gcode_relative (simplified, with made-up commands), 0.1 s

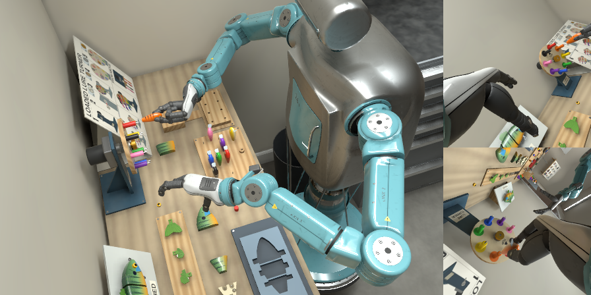R 542 -153 226, 100 0 1, 0 100 5, 5, tips 15 32 124, 16 60 125, 7 45 63. L 535 186 264, 45 -25 -86, -74 43 -51, 96, tips 15 12 123, 21 -106 124, 4 -106 125. Base. Camera 550 783 1182, -13 -61 -78, -95 29 -8

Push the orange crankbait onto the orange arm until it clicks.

T1 G91 G1 X1.1 Y0.6 Z-0.1 A1.8 B-0.4 C0.0 S0.0
